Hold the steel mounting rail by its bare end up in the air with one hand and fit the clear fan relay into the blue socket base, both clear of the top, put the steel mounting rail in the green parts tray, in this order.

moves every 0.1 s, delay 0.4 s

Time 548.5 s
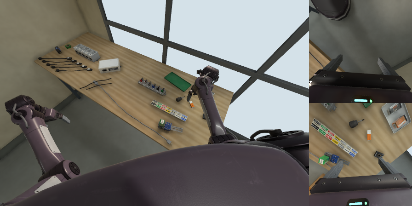C558 R570658356500600500597500524110e569620272 L361659312500600500403500476110e422617246

B539509497
B535508497
B531507498
B528507498
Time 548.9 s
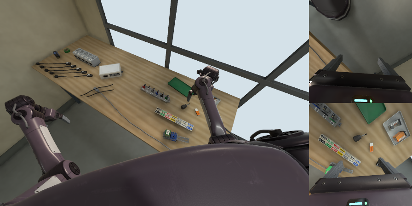C558 R570658356500600500597500525110e570620269 L361659311500600500403500476110e423617243

B523506498
B519504498
B514503499
B510502499
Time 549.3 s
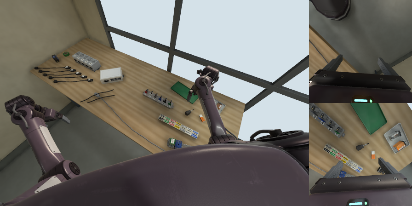C558 R570658356500600500597500524110e570620270 L361659311500600500403500476110e423617243

hold
hold
hold
hold
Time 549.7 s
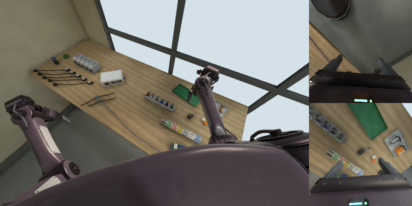C558 R570658356500600500597500524110e570620270 L361659311500600500403500476110e423617244

hold
hold
hold
hold
